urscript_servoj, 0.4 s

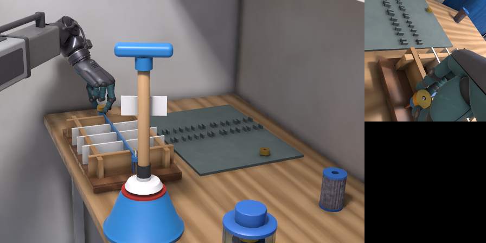R joints -57 89 158 -36 -97 102, 490 464 89, 1 0 -100, 68 -73 1, 22, tips 13 27 122, 24 63 123, 5 64 123, -8 29 68, -17 31 58. Torso joints 622. Base. Camera 179 -1125 683, 30 88 -37, 95 -32 2
servoj([-0.9868, 1.5509, 0.158, -0.6368, -1.6863, 1.7795])
rq_move(196)
set_thumb([0.013, 0.027, 0.122])
set_index([0.024, 0.063, 0.123])
set_middle([0.005, 0.064, 0.123])
set_ring([-0.008, 0.029, 0.068])
set_little([-0.017, 0.031, 0.058])
set_torso([0.622])
set_base([0.000, 0.000, 0.0000])

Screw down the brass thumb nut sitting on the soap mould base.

servoj([-0.9312, 1.5490, 0.073, -0.5351, -1.1648, 1.0215])
rq_move(176)
set_thumb([0.013, 0.022, 0.122])
set_index([0.024, 0.069, 0.123])
set_middle([0.005, 0.069, 0.122])
set_ring([-0.008, 0.029, 0.070])
set_little([-0.017, 0.031, 0.059])
set_base([0.000, 0.000, 0.0001])
